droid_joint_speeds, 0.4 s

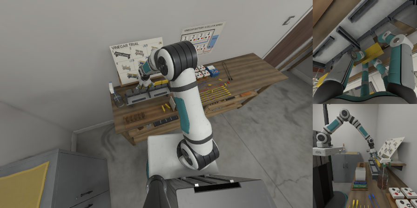R joints -22 37 99 -4 25 11, 649 232 179, 30 9 -95, 92 22 32, 17, tips 0 -10 147, 58 -19 147, 11 16 149, -11 17 149, -58 -19 147. Torso joints 788. Base. Head -5 58. Camera 12 182 892, 52 -5 -85, -9 -100 0

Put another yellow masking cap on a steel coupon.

[0.00, 0.01, 0.00, 0.00, -0.01, 0.00, 0.99, 0.000, 0.000, 0.000, 0.000, 0.000, 0.000, 0.000, 0.000, 0.000, 0.000, 0.000, 0.000, 0.000, 0.000, 0.000, 0.000, 0.000, 0.000, 0.000, 0.00, 0.00]
